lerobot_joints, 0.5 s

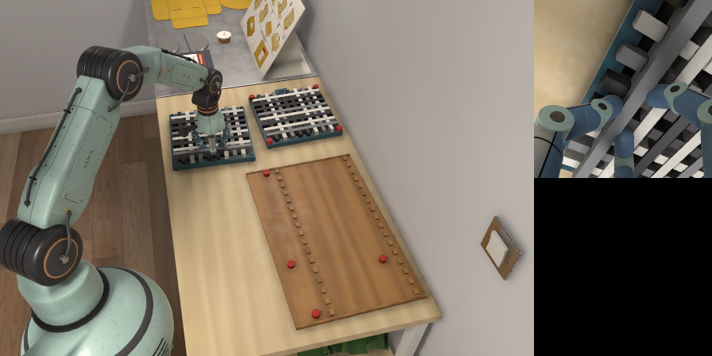R joints 85 50 79 8 50 -42, 30 -604 44, -1 -1 -100, 66 -75 0, 28, tips 0 -9 146, 24 14 146, -24 15 146. Torso joints 291. Base. Camera -702 254 1073, 37 -59 -72, -85 -53 0
{"j1.pos": 85.2, "j2.pos": 50.2, "j3.pos": 78.8, "j4.pos": 8.2, "j5.pos": 50.4, "j6.pos": -41.7, "grip.pos": 19, "thumb_x.pos": 0.0, "thumb_y.pos": -8.9, "thumb_z.pos": 146.5, "index_x.pos": 24.3, "index_y.pos": 14.2, "index_z.pos": 146.4, "middle_x.pos": -23.8, "middle_y.pos": 15.0, "middle_z.pos": 146.5, "t1.pos": 291.2, "forward.pos": 0.0, "left.pos": 0.0, "turn_left.pos": 0.0}

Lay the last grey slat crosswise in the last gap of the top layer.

{"j1.pos": 85.2, "j2.pos": 50.2, "j3.pos": 78.7, "j4.pos": 8.2, "j5.pos": 50.4, "j6.pos": -41.7, "grip.pos": 37, "thumb_x.pos": 0.0, "thumb_y.pos": -13.7, "thumb_z.pos": 146.6, "index_x.pos": 36.8, "index_y.pos": 20.8, "index_z.pos": 147.5, "middle_x.pos": -38.2, "middle_y.pos": 22.3, "middle_z.pos": 147.5, "t1.pos": 291.2, "forward.pos": 0.1, "left.pos": -0.1, "turn_left.pos": 0.0}
